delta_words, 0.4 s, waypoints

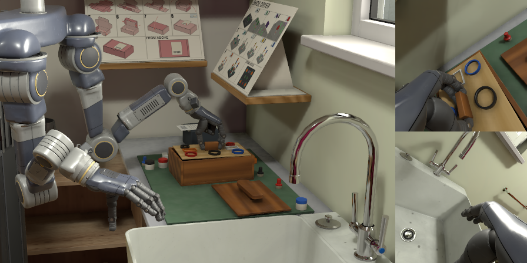R -131 566 1312, 34 94 -6, 93 -34 -14, 96, tips 15 -12 123, 21 106 124, 4 106 125, -13 107 122, -28 104 102. L 46 606 2017, 0 100 0, -94 0 -34, 35, tips 15 -22 124, 25 -77 126, 6 -66 123, -10 -43 56, -22 -42 51. Base. Camera 1557, 0 27 96, 100 -1 0

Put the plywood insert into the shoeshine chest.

R right 0 tipaway 0 L left 2 up 3 tipaway 0 close 14t501487498i499512498m500500500r500501500l501501501 B500500500
